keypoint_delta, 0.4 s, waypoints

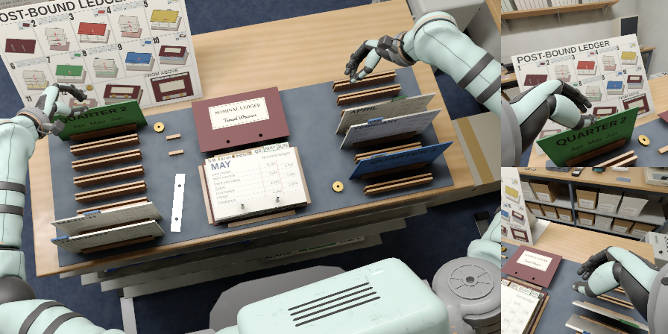R 221 912 520, -53 75 -40, -10 41 91, 13, tips 12 26 104, 18 52 105, 3 52 105. L -353 958 476, 56 78 26, 29 11 -95, 13, tips 13 -26 104, 18 -52 105, 4 -53 105. Base. Camera 1132, 1 95 33, 100 -1 0

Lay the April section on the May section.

R602513453484525574482496589t500500499i500500500m500500500 L500500500500501501500501501t500500500i500500500m500500500 B500500500
